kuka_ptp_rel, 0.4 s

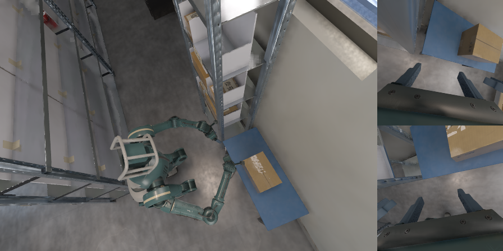R joints 74 39 -75 88 84 -73 46, 551 -138 254, 18 33 -93, 4 -94 -33, 83. L joints 48 17 -40 97 42 -94 52, 545 64 257, 37 -27 -89, 3 -95 31, 90. Torso joints 165. Base. Camera 415 -368 1619, -3 41 -91, 92 -35 -19

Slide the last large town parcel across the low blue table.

R: PTP_REL {A1 -0.06, A2 0.08, A3 0.03, A4 -0.04, A5 0.07, A6 0.07, A7 -0.13}
L: PTP_REL {A1 0.07, A2 -0.09, A3 -0.08, A4 -0.08, A5 -0.07, A6 -0.04, A7 0.03}
SET_base({forward 14.1, left -17.2, turn_left 0.00})
